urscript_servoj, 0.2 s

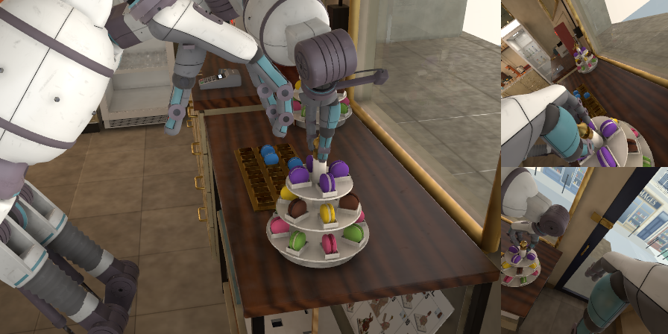R joints 56 80 23 114 86 -107 20, 502 -548 1303, -1 0 -100, 100 1 -1, 119, tips 21 -14 152, 30 130 154, 6 130 155. L joints 140 -16 -109 61 111 -115 162, 681 -243 1107, 0 0 -100, 4 -100 0, 31, tips 21 -32 154, 34 -83 154, 9 -84 154. Torso joints 427. Base. Camera 532 -1166 1563, 0 88 -47, 100 -2 -4
servoj([0.9803, 1.3888, 0.4018, 1.9892, 1.5094, -1.8686, 0.3535]) # right
rq_move(0) # right
set_thumb([0.021, -0.014, 0.152]) # right
set_index([0.030, 0.130, 0.154]) # right
set_middle([0.006, 0.130, 0.155]) # right
servoj([2.4507, -0.2840, -1.9009, 1.0691, 1.9290, -2.0134, 2.8284]) # left
rq_move(188) # left
set_thumb([0.021, -0.032, 0.154]) # left
set_index([0.034, -0.083, 0.154]) # left
set_middle([0.009, -0.084, 0.154]) # left
set_torso([0.427])
set_base([0.000, 0.000, 0.0000])

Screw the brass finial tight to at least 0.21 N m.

servoj([0.9798, 1.3874, 0.4023, 1.9883, 1.5088, -1.8687, 0.3527]) # right
servoj([2.4495, -0.2856, -1.9011, 1.0668, 1.9278, -2.0142, 2.8217]) # left
set_base([0.000, 0.000, -0.0001])
